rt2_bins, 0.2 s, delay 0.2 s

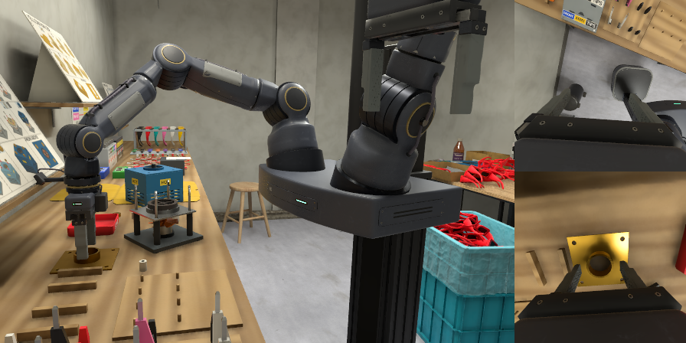R 606 -112 34, 0 0 -100, -27 -96 0, 72. L 299 439 343, 0 0 -100, 0 -100 0, 110. Base. Camera 654 744 337, -46 -87 -17, -88 47 2

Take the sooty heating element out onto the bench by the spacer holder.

0 110 122 153 128 128 142 50 128 128 128 128 128 128 0 128 128 128
